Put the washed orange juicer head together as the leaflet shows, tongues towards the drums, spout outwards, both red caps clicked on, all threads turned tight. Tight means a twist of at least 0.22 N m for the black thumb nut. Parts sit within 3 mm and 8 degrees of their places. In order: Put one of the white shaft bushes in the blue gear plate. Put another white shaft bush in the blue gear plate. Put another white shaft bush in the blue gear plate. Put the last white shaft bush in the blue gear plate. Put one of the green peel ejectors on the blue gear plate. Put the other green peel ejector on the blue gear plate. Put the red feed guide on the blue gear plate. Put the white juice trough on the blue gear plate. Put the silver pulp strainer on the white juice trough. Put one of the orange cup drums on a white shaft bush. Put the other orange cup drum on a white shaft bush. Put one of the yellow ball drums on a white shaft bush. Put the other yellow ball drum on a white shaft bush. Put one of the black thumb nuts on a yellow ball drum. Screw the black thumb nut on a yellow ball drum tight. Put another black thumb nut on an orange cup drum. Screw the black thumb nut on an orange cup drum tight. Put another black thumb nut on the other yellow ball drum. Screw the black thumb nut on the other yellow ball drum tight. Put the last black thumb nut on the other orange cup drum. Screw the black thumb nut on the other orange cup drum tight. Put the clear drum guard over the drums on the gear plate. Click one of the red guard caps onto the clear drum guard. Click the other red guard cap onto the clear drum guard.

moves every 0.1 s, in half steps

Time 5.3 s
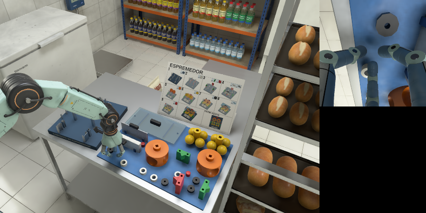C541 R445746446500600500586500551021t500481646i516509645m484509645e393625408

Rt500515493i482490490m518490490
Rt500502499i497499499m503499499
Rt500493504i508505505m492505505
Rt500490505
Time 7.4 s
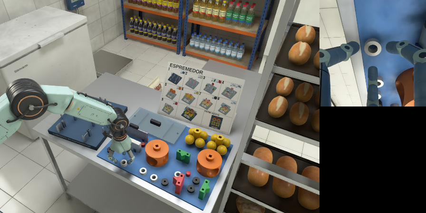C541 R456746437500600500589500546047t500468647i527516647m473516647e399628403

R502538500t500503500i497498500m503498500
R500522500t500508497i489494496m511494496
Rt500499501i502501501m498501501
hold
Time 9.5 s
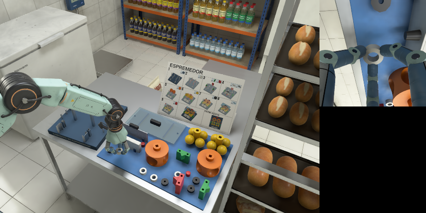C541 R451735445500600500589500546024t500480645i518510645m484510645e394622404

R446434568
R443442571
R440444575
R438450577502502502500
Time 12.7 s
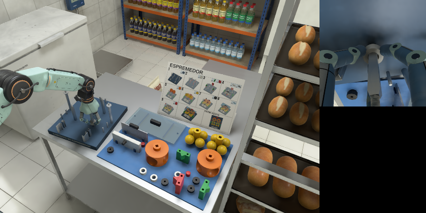C541 R411742494499600502590500543024t500480646i518510646m484510645e373634428

R500518502t501511495i483491491m514494493
Rt501509496i485492492m512495494
Rt501508497i487493494m510496496
Rt501507497i488494494m509497496
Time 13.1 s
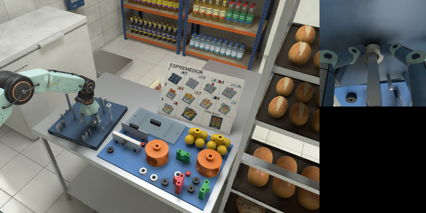C541 R411743494499600503590500543025t500479646i519510646m483510646e373636428

Rt500505498i491495496m507497497
Rt500502499i497498499m503499499
Rt500499500i501500500m499500500
Rt500497500i502501500m498501500
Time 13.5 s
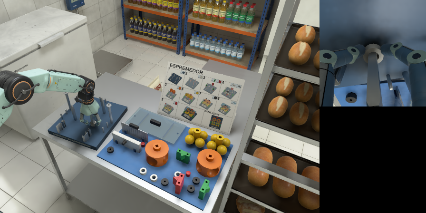C541 R411743494499600503590500543028t500478646i520511646m482511646e373636428

Rt500495500i504502500m496502500
Rt500494500i504503500m494503500
hold
hold
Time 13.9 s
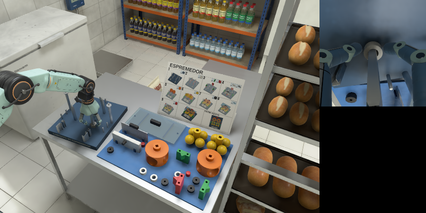C541 R411743494499600503590500543040t500472646i524514646m476514646e373636428

R500496500
R500478500
R500454498t500496500i503502500m497502500
R500430498
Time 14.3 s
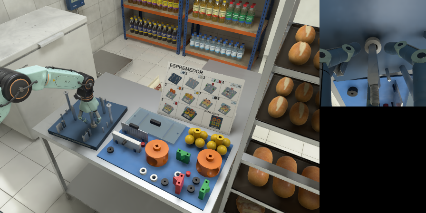C541 R411736494499600503590500543044t500470646i526515646m474515646e373632427

R500416500
R498414498500498500500
R495416491498494500500i501500500
R489428472498488500500
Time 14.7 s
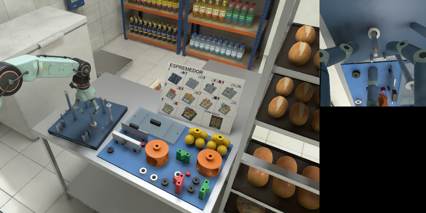C541 R410717492499600503589499546048t500468646i527516646m473516646e370622423

R480442454498484500500
R471458432498482500500
R464470417498482500500
R461484410498482502500
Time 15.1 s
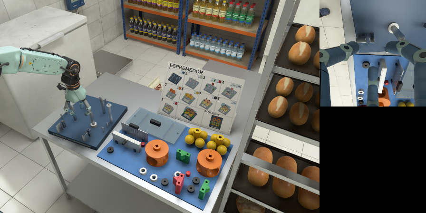C541 R403709477500600502582499558048t500468646i528516646m473516646e364605413

R461496410498482502500
R461506410498484502500
R460514412498484500500
R465520423498484500500
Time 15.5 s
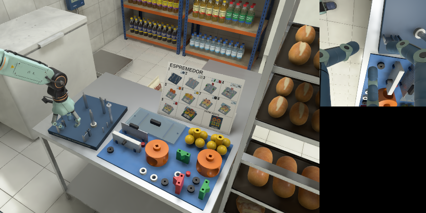C541 R395711457500600502574499568048t500468646i528516646m473516646e358593402

R471524434498482502500
R482526454498484502500
R490524474498486500500
R496516489
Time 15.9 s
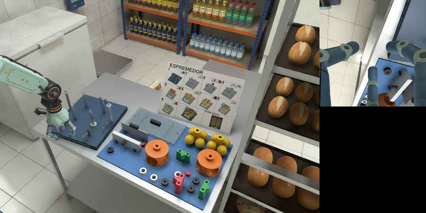C541 R391716448499600501565500576048t500468646i528516646m473516646e357590398

hold
hold
hold
B501499499
B503495495
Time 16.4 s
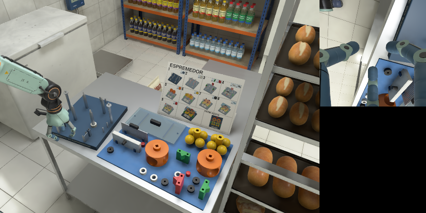C541 R391716448499600501566500575048t500468646i528516646m473516646e357591399

B506490491
B510485486
B514481481
B516476476
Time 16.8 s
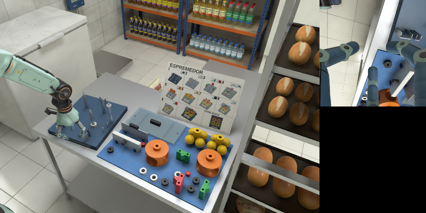C541 R404716449499600501569500572048t500468646i528516646m473516646e365591401

B518472473
B520469471
B522467468
B523464465
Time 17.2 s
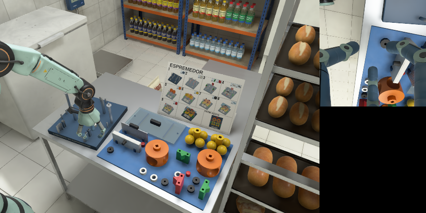C541 R427716449499600501576500565048t500468646i528516646m473516646e383591404

B524463464
B524462464
R500500500 B524463465
B523464465
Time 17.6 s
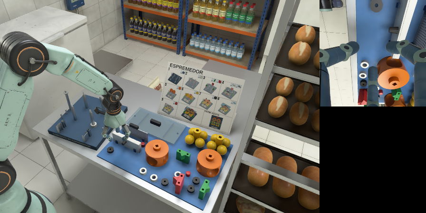C541 R455716446499600501582500557048t500468646i528516646m473516646e406591407

B522466467
B520469470
B519472472
B517476476
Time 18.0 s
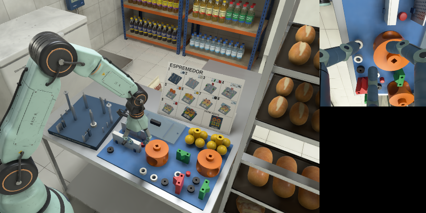C541 R477716441499600501587500549048t500468646i528516646m473516646e426591406

B514480480
B510484485
B507488489
B504494494
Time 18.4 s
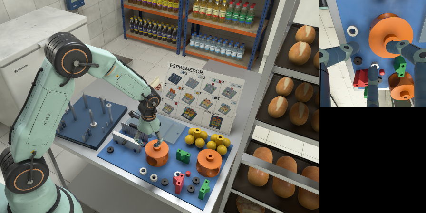C541 R488716438499600501589500545048t500468646i528516646m473516646e436591405

hold
hold
hold
hold
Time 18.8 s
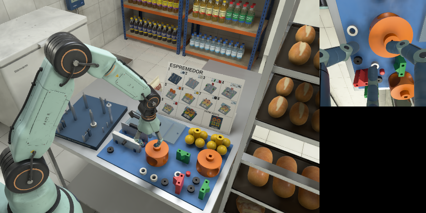C541 R487716438499600501589500545048t500468646i528516646m473516646e437591405

hold
hold
hold
R494508489500486500500
R486522477500472500500
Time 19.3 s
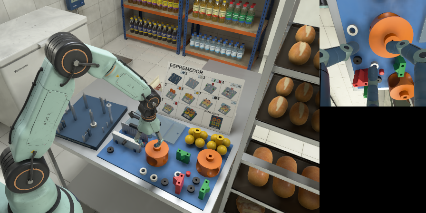C541 R487717437499600501587500549048t500468646i528516646m473516646e437591405

R478550464498466500500
R473574457498468500500
R475582459500470500500
R479576466500472500500
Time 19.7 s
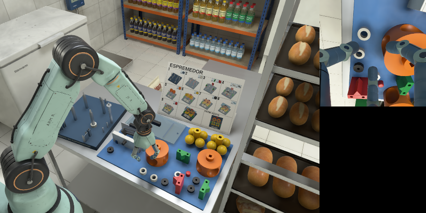C541 R482731429499600500573500568048t500468646i528516646m473516646e442594407

R486562477498476500500
R492544488498482498500
R495522495500490498500
hold
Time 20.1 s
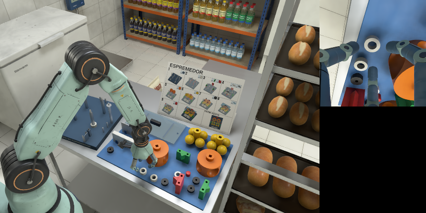C541 R480741426500600500563500578048t500468646i528516646m473516646e447599410

hold
hold
R502522500
R502544500t500504500i497498500m503498500
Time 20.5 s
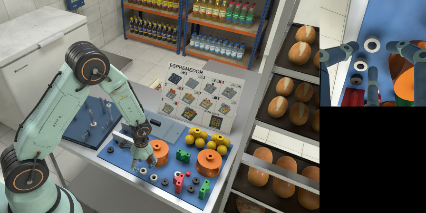C541 R480743425500600500563500578048t500468646i528516646m473516646e448600410

R500548500t500505499i493496498m506496498
R500538500t500503500i497499500m502499500
R498520500t500507498i490495497m509495497
R500506500t500499501i501501501m498501501
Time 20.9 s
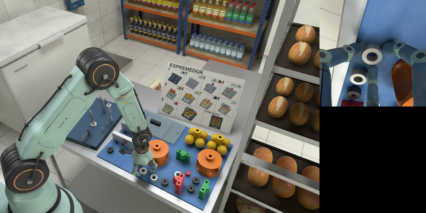C541 R480751426500600500563500578036t500473645i522513646m477513645e453606413

Rt500506499i492495498m508496498
Rt500502501i499499501m501500502
Rt500503501i498499501
Rt500501500i498499500m501499500
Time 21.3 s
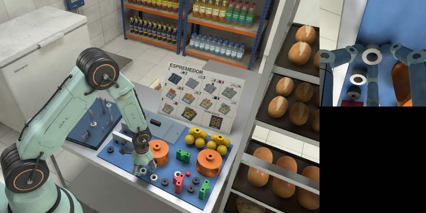C541 R480751425500600500563500578030t500476646i519511646m480512646e453606413

Rt500510495i486492493m513492493
Rt500519490i476486485m524486485
Rt500521489i474485482m526485483
Rm525487484
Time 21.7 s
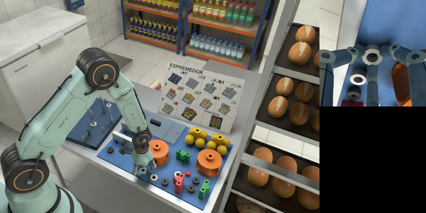C541 R480751425500600500563500578024t500479645i517510645m483509644e453606413

hold
Ri475485483m524488485
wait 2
R498474502
R495446507
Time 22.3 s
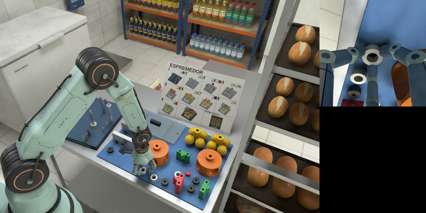C541 R480749426500600500563500578024t500479645i517510645m483509644e451605413

R484430524
R474424542
R465428559
R458432570
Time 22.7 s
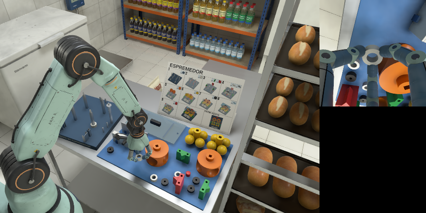C541 R474733434500600500563500578024t500479645i517510645m483509644e439594410

R453440575500502502500
R450446577
R450452579
R449456583
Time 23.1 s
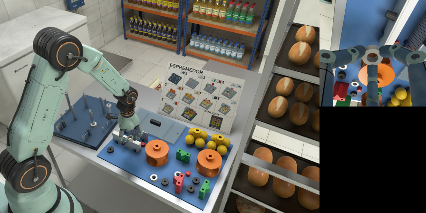C541 R464720451500600499563500577024t500479645i517510645m483509644e428589411

R449460585t500519491i475484483m525489485
R447462584
R447466584
R447470586
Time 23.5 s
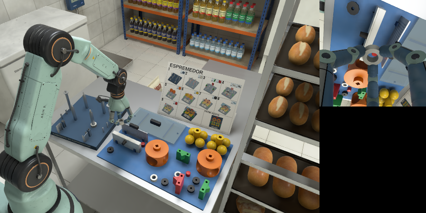C541 R452712469500600499563501577024t500479645i517510645m483510644e421589415

R446472588
R444474588502502500500
R445478586
R444482590
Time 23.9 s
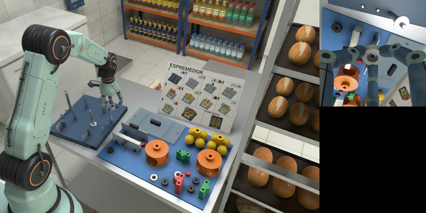C541 R440706489500600499564500577024t500479645i517510645m483510644e417592423

R444486590
R446492588
R447500586500502502500
R447510584
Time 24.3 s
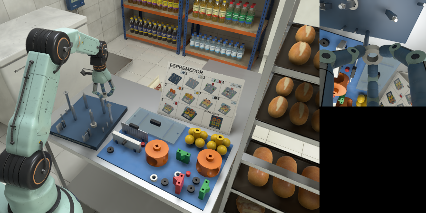C541 R428704508500600499565501576024t500479645i517510645m483510644e413600434

R458526566
R472538544
R486542522
R497536508
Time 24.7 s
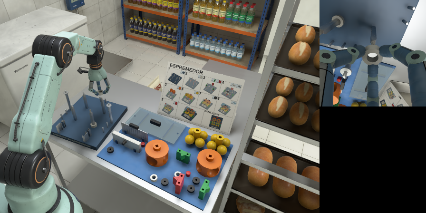C541 R421712519500600499565501576024t500479645i517510645m483510644e410609443

R500522500
hold
hold
hold
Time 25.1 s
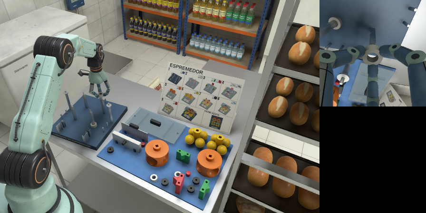C541 R421714519500600499565501576024t500479645i517510645m483510644e411610444

R502506500502502502500
R504514499503502505500i474484482
R504518499
R500518500
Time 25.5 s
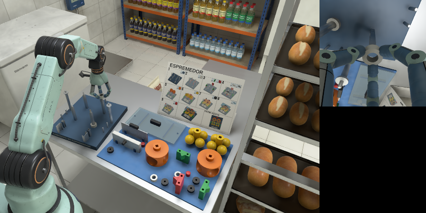C541 R422717519498600501566501576024t500479645i517509645m483510644e412611444

R498518500
R500520500
R500520500
R500518500
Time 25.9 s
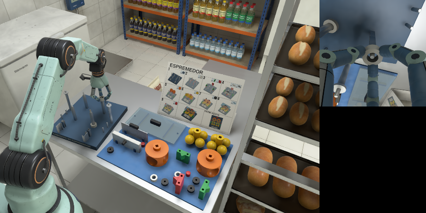C541 R421721519498600501566501576024t500479645i517509645m483510644e412613445

R500522500
R500532500
R500546500
R500556500
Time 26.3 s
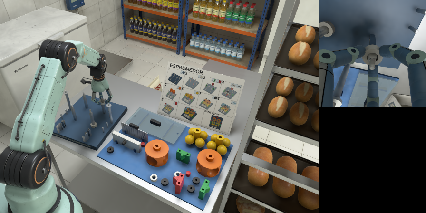C541 R421728519498600500565501576024t500479645i517509645m483510644e412616448

R500560500
R500558500
R500548500
R500534500
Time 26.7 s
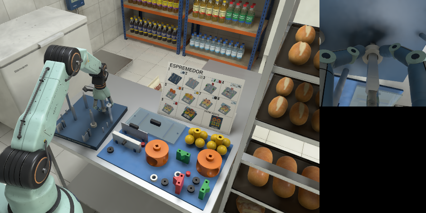C541 R421741519497600500565501576024t500479645i517509645m483510644e413623452

R500518500m524489486
hold
hold
hold
Rt500510496i486492492m513494494
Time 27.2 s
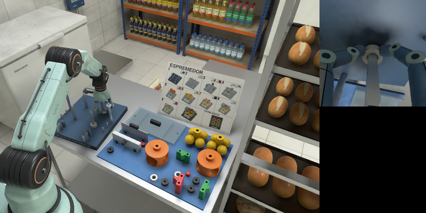C541 R421743519498600501565501576024t500479645i517509645m483510644e413625452

Rt500499500i499500500m501500500
Rt500498500i502501500m498501500
Rt500497500i502501500m497502500
hold
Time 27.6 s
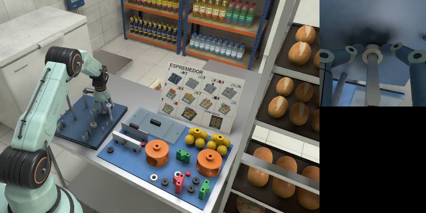C541 R421743519498600501565501576031t500476645i520511645m481512645e413625452

hold
R500486500i503502500m498501500
R500460500t500498501i504502501m497501501
R500432500t500494501i507504501m494503501
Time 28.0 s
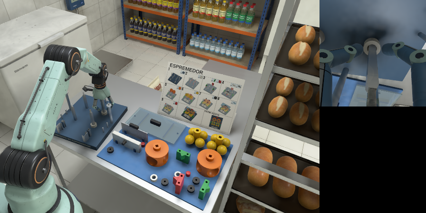C541 R421737519498600501565501576036t500474646i523513646m478513645e413622451

R500410500t500494501m494503501
R503398496498504500500i504503501
R506398489498512500500
R519404473500520500500t500499500
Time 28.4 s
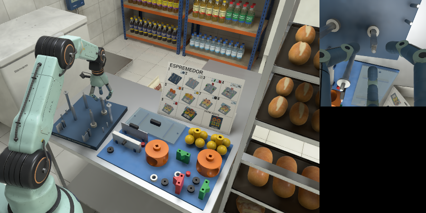C541 R423715517498600501570501571047t500469646i527516647m473515646e412611443

R535418449500526500500
R549440429498528500500
R557462418498526500500
R562478413498524500500
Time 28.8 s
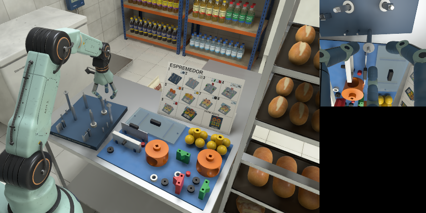C541 R434703501498600502583500556047t500468646i527516647m473515646e415597430

R564490410498520500500
R564500410498518500500
R562508409498518500500
R562514409498520500500
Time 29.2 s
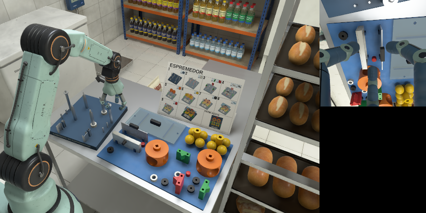C541 R448704481498600502590501543047t500468646i527516647m473515646e418590418

R562516411498518500500
R562520411498516500500
R562526409498516498500
R562528411498516498500
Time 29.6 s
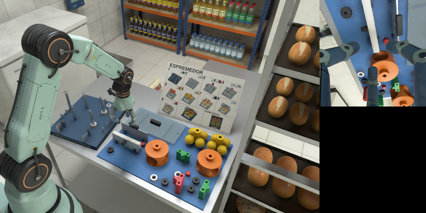C541 R462709461499600502595501531047t500468646i527516647m473515646e423587410

R562530413498518500500
R559534415498518500500
R560538413498518498500
R559540415498518498500
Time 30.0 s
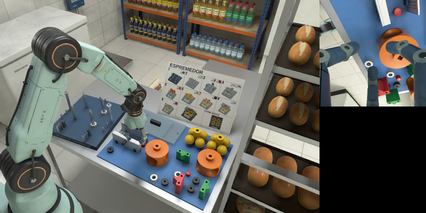C541 R475716442499600501598501517047t500468646i527516647m473515646e430587406

R559544417498518498500
R557550418498520500500
R556554420498522500500
R551560428498526498500
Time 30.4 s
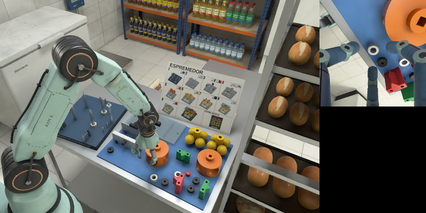C541 R487728424499600501600501501047t500468646i527516647m473515646e441592404

R543566440498528498500
R527560462498524498500
R511550482498516498500
R503534494498508500500
